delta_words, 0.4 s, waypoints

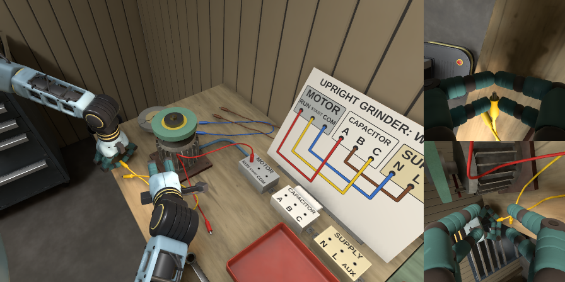R -138 532 401, -29 47 83, 7 88 -47, 32, tips 19 -24 131, 19 24 131, -19 24 131, -19 -24 131. L -305 632 527, -10 99 9, 62 -1 79, 0, tips 19 7 108, 19 -7 108, -19 -11 109, -19 12 109. Base. Camera 1453, -1 72 70, 100 2 0

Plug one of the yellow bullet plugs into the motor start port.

R down 1 away 2 open 1i500500500r500500500 L left 14 up 34 near 23 tipaway 0t500499499i500501499m500503498r500497498 B500500500
